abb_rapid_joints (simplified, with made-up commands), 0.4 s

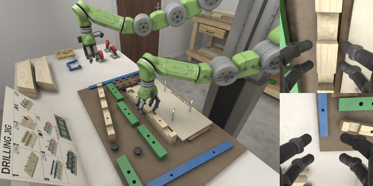R joints 28 63 0 48 123 143 6, 626 -485 1079, 0 0 -100, 0 100 0, 42, tips 18 -29 146, 18 29 147, -18 29 147, -18 -29 147. L joints -35 13 42 46 44 -126 80, 496 -91 923, 0 0 -100, -100 -1 0, 42, tips 18 29 147, 18 -29 146, -18 -29 146, -18 29 146. Torso joints 795. Base. Camera 828 400 1481, -40 -68 -61, -86 52 -1
T_ROB_R: MoveAbsJ [27.8,62.7,0.1,47.9,123.5,143.5,5.6], v10, fine, tool0;
T_ROB_R: g_MoveTo 42.1;
T_ROB_R: Set_thumb [18.4,-29.3,146.2];
T_ROB_R: Set_index [18.4,28.8,146.6];
T_ROB_R: Set_middle [-18.4,28.8,146.6];
T_ROB_R: Set_ring [-18.4,-28.8,146.6];
T_ROB_L: MoveAbsJ [-34.9,13.1,42.2,46.1,44.5,-126.3,80.3], v10, fine, tool0;
T_ROB_L: g_MoveTo 41.8;
T_ROB_L: Set_thumb [18.4,29.0,146.6];
T_ROB_L: Set_index [18.4,-28.8,146.4];
T_ROB_L: Set_middle [-18.4,-28.8,146.4];
T_ROB_L: Set_ring [-18.4,28.8,146.4];
Set_torso [795.2];
Set_base [0.0,0.0,0.0];

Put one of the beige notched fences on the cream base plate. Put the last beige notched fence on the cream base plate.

T_ROB_R: MoveAbsJ [24.0,57.5,2.4,51.0,122.8,144.4,-4.0], v150, fine, tool0;
T_ROB_R: g_MoveTo 42.2;
T_ROB_R: Set_thumb [18.4,-29.3,146.3];
T_ROB_R: Set_index [18.4,29.1,146.6];
T_ROB_R: Set_middle [-18.4,29.1,146.6];
T_ROB_R: Set_ring [-18.4,-29.1,146.6];
T_ROB_L: MoveAbsJ [-34.9,13.0,42.2,46.1,44.5,-126.3,80.2], v10, fine, tool0;
T_ROB_L: Set_thumb [18.4,28.8,146.5];
T_ROB_L: Set_index [18.4,-28.8,146.1];
T_ROB_L: Set_middle [-18.4,-28.8,146.1];
T_ROB_L: Set_ring [-18.4,28.9,146.1];
Set_base [-0.1,-0.1,0.0];
